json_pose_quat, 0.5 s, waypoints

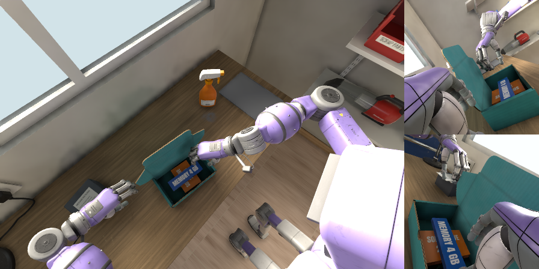R 489 70 908, 7 24 -97, 68 70 23, 44, tips 15 17 124, 21 76 126, 4 76 125, -12 77 122. L 552 341 923, 3 -46 -89, -16 88 -46, 44, tips 15 -17 124, 21 -76 125, 4 -77 125, -12 -77 121. Base. Camera 359 191 1577, 30 -27 -92, -64 -77 1
{"right": {"position": [0.489, 0.070, 0.908], "rotation": [0.011, -0.367, -0.921, -0.128], "gripper": 0.044, "thumb": [0.015, 0.017, 0.124], "index": [0.021, 0.076, 0.126], "middle": [0.004, 0.076, 0.125], "ring": [-0.012, 0.077, 0.122]}, "left": {"position": [0.552, 0.341, 0.923], "rotation": [0.003, 0.083, -0.968, 0.236], "gripper": 0.044, "thumb": [0.015, -0.017, 0.124], "index": [0.021, -0.076, 0.125], "middle": [0.004, -0.077, 0.125], "ring": [-0.012, -0.077, 0.121]}, "base": [0.000, 0.000, 0.000]}

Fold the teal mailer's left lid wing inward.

{"right": {"position": [0.482, 0.024, 0.891], "rotation": [0.017, -0.121, -0.973, -0.195], "index": [0.021, 0.076, 0.125], "middle": [0.004, 0.077, 0.125]}, "left": {"rotation": [0.003, 0.083, -0.968, 0.235]}}
